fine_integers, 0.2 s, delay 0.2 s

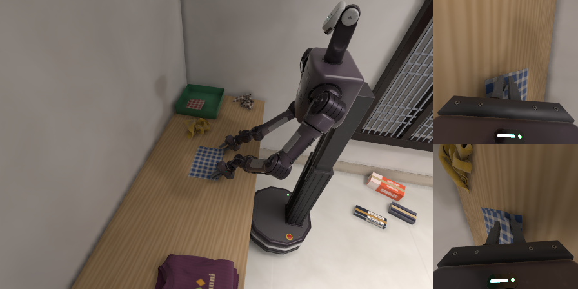R 509 -87 33, 72 -1 -69, -69 1 -72, 24. L 518 165 32, 71 18 -68, 70 -9 71, 10. Base. Camera 357 987 1145, 12 -70 -70, -98 -20 2
50853,-8684,3343,-17371,17589,-7480,2399,51845,16513,3209,18128,17988,9694,953,0,0,0

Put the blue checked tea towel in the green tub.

50600,-8734,3974,-17375,17570,-7501,2603,51502,16516,3962,18159,17886,9656,2676,13,-13,2
